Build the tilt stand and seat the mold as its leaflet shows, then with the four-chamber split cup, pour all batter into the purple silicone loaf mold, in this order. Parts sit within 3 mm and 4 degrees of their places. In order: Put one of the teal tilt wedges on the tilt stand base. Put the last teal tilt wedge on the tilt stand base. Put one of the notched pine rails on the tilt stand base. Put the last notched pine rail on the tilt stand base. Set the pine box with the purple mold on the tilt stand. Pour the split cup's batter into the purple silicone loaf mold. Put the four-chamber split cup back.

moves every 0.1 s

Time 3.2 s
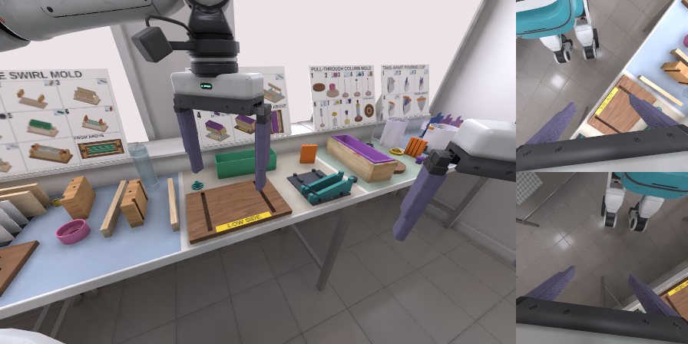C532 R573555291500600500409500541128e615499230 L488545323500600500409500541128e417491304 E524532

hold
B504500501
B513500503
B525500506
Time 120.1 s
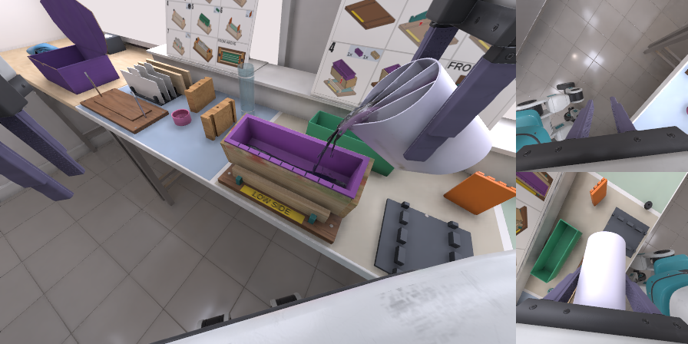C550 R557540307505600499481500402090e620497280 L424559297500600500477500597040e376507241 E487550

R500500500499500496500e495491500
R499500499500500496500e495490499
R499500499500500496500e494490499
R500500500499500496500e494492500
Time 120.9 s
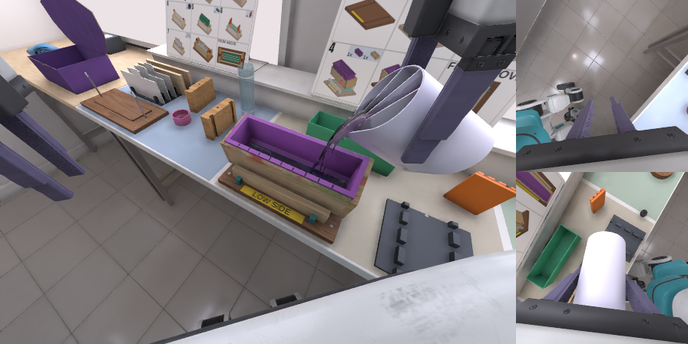C550 R557542307515599497480500402090e615491281 L424559297500600500477500597040e376507241 E487550

R499499500500500496500e492490500
R499499500500500496500e492490499
R500499500499500495500e491489499
R500499500499500495500
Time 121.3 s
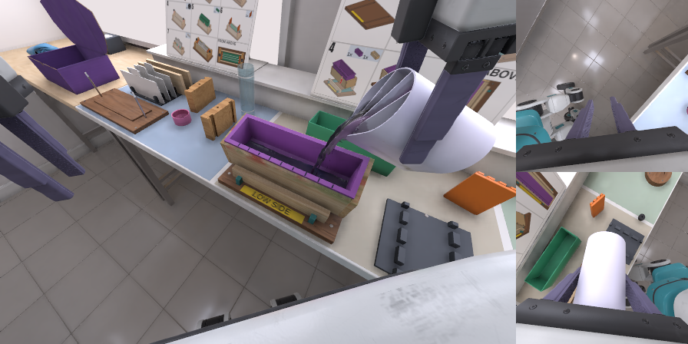C550 R557542307522597495480500402090e611486281 L424559297500600500477500597040e376507241 E487550

R499499500500500496500
R499500500500500496500
R500499500499500495500
R499499500499500495500
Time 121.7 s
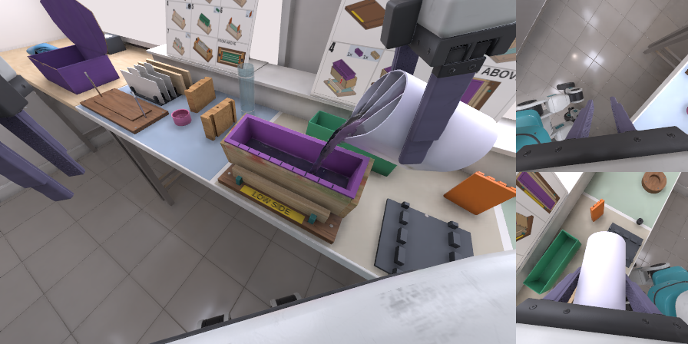C550 R557542307528596495480500402090e607484282 L424559297500600500477500597040e376507241 E487550

R499499500499500495500
R499499500499500495500e490492501
R499499500499500496500e489490499
R499498500499500496500e489489498
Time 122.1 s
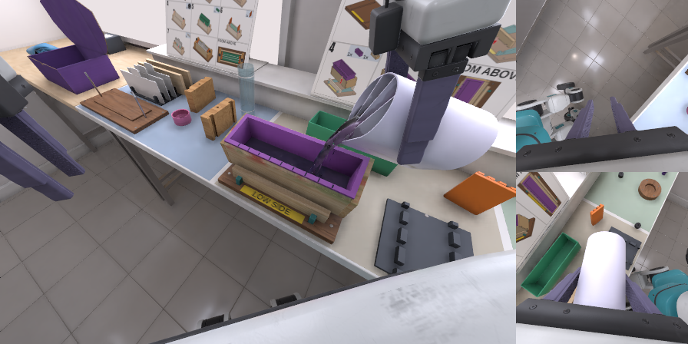C550 R556542307535593493480500402090e603481283 L424559297500600500477500597040e376507241 E487550

R499499500499500495500e488490499
R498499501500500495500
R498499501500500495500
R499498500499500495500
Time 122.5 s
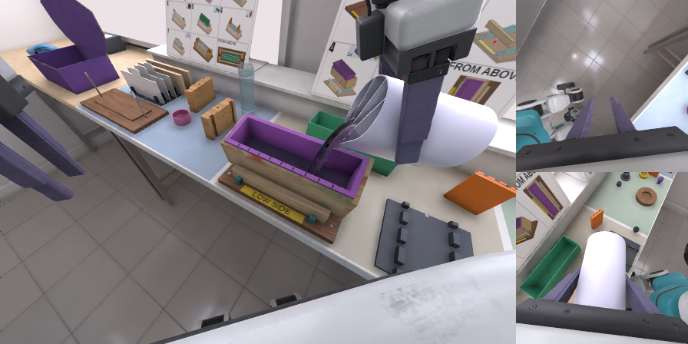C550 R556542307542591492480500402090e598477284 L424559297500600500477500597040e376507241 E487550

R499498500499500494500
R498498500499500494500e485492501
R498498500499499494500e484490499
R498498500499499494500e483490499
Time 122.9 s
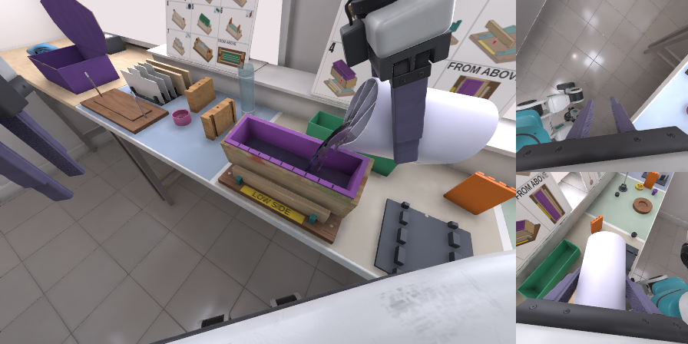C550 R555541307550586491481500402090e591474285 L424559297500600500477500597040e376507241 E487550

R498498500499500493500e481491499
R497497501498500493500e478491499
R497496501498500493500
R497496501499500492500e477492499
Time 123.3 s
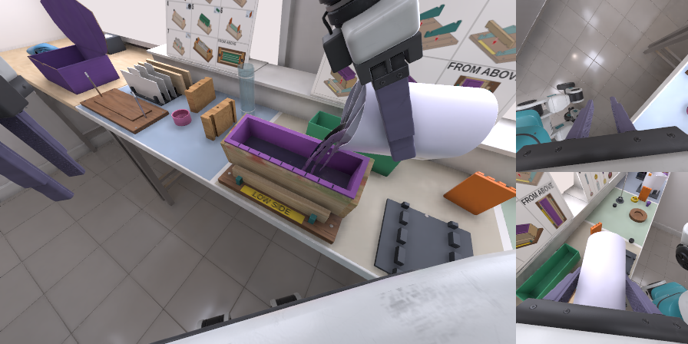C550 R554540307557581488481499402090e583471285 L424559297500600500477500597040e376507241 E487550

R497497501499500491500e474492498
R496496500499500491500e474493499
R496495500498500491500e474495499
R496495501498500491500e473495497
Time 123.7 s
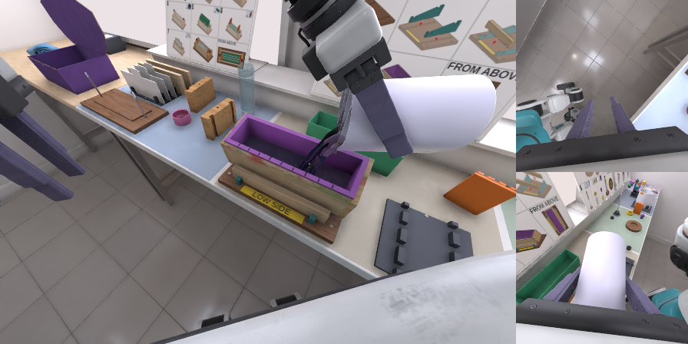C550 R552539308569571486481500402090e571468284 L424559297500600500477500597040e376507241 E487550

R496495501498500491500e473497498
R495495501499500491500e472498498
R495495501499500490500e472500499
R495495501498500490500e470500497
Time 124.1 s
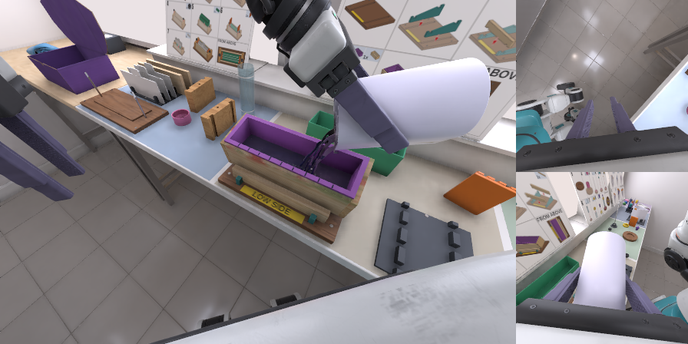C550 R550537308579560484480500402090e558467284 L424559297500600500477500597040e376507241 E487550

R495495501498500490500e466499493
R495495501498499491500e467500490
R495496501499499492500e472501490
Re484501494
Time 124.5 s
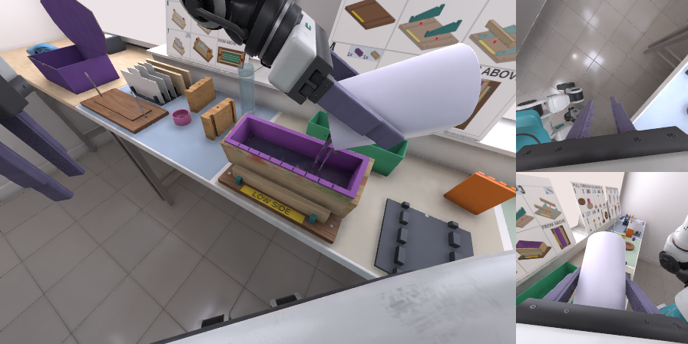C550 R548535309585550483481500402090e545467280 L424559297500600500477500597040e376507241 E487550

hold
R501499500
R500499500
hold
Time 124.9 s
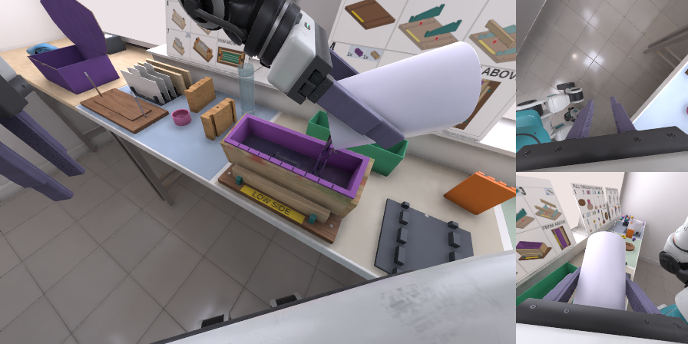C550 R548535309585549483481500402090e544467279 L424559297500600500477500597040e376507241 E487550

hold
hold
hold
hold
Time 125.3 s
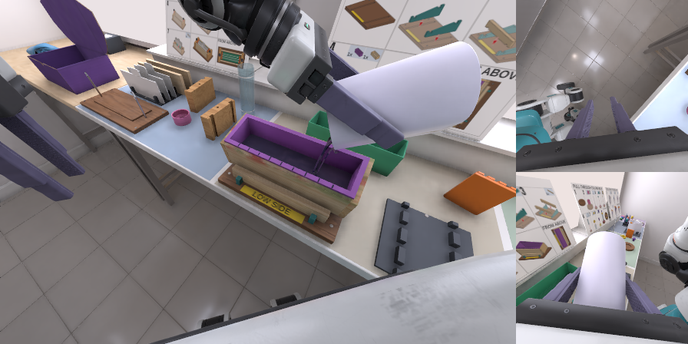C550 R548535309586549483481500402090e544467279 L424559297500600500477500597040e376507241 E487550

hold
hold
hold
hold
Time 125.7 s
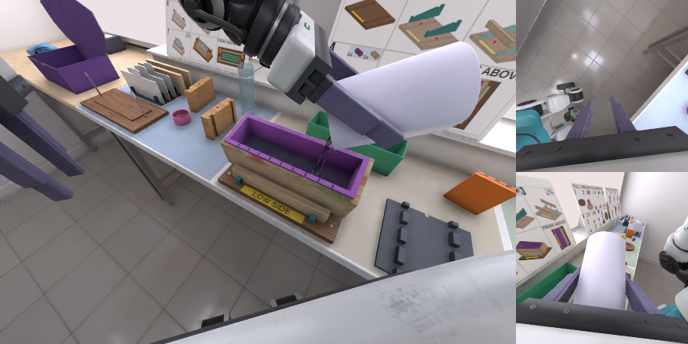C550 R548535309586549483481500402090e544467279 L424559297500600500477500597040e376507241 E487550

hold
hold
hold
hold
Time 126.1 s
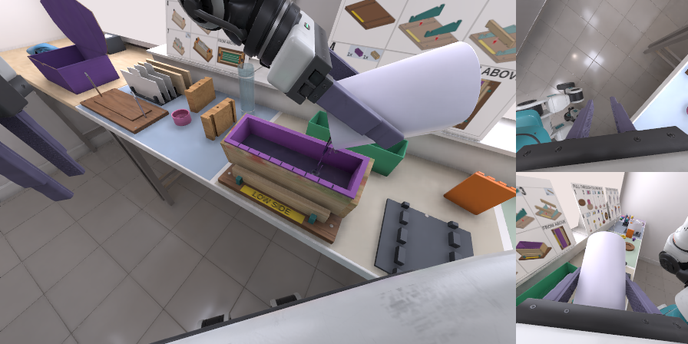C550 R548535309586549483481500402090e544467279 L424559297500600500477500597040e376507241 E487550

hold
hold
hold
hold
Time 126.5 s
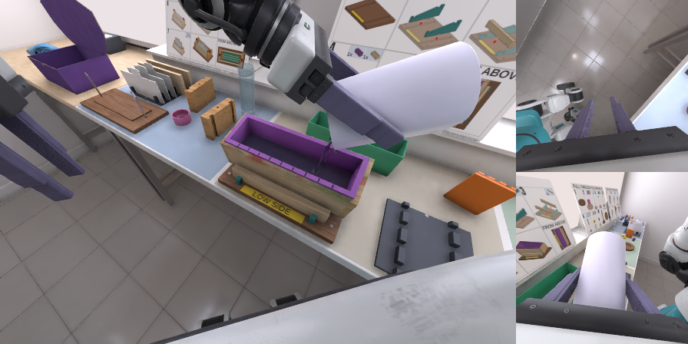C550 R548535309586549483481500402090e544467279 L424559297500600500477500597040e376507241 E487550

hold
hold
hold
hold
